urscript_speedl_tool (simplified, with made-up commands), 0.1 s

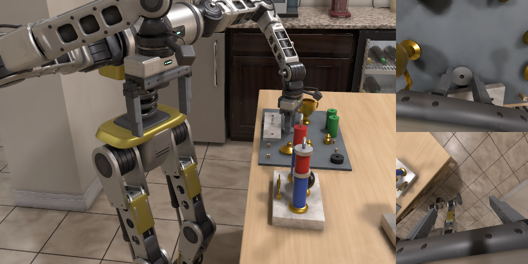R -73 302 676, 0 100 0, -65 0 -76, 110. L 309 646 1325, 0 100 0, -50 0 -86, 38. Camera 668, -1 44 90, 100 3 0

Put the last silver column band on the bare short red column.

right: speedl(in_tool([0.000, 0.000, 0.000, 0.00, 0.00, 0.00]), a=5)
right: rq_move(0)
left: speedl(in_tool([0.001, 0.001, -0.070, 0.00, 0.00, 0.00]), a=5)
left: rq_move(190)
